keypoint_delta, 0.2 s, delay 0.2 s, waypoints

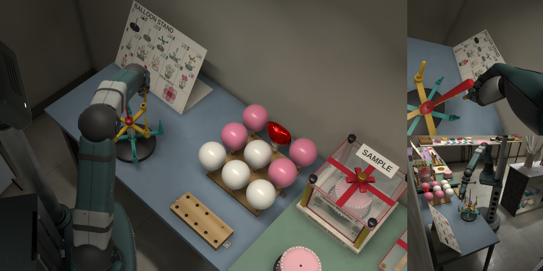R -208 1340 1139, 2 100 -3, 9 3 100, 0, tips 16 39 124, 21 52 125, 3 57 125. Base. Camera 1597, 1 82 58, 100 -1 0

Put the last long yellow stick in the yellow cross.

R488530517500500506500500498t497508497i501498499m501493497 B500500501
